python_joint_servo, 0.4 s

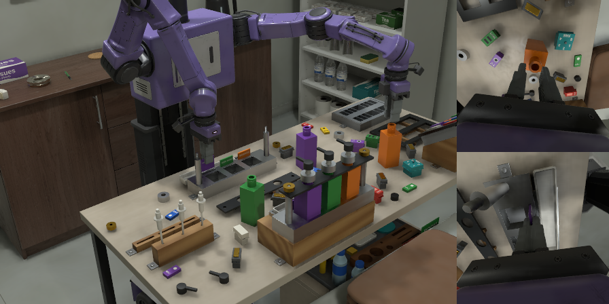R joints 153 0 20 135 -20 -25 -37, 346 -146 86, 0 0 -100, -100 6 0, 3. L joints 101 32 71 45 -41 -105 -71, 662 339 171, 0 0 -100, 90 -43 0, 26. Torso joints 736. Base. Camera 1576 -1066 926, -68 56 -47, 65 76 -5
right.servo_j([2.663, 0.005, 0.356, 2.349, -0.352, -0.438, -0.653])
right.gripper.move(0.003)
left.servo_j([1.756, 0.560, 1.232, 0.789, -0.713, -1.830, -1.243])
left.gripper.move(0.026)
torso.move(0.736)
base.move(0.000, 0.000, 0.000)

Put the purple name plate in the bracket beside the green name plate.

right.servo_j([2.645, -0.007, 0.356, 2.339, -0.356, -0.425, -0.652])
right.gripper.move(0.000)
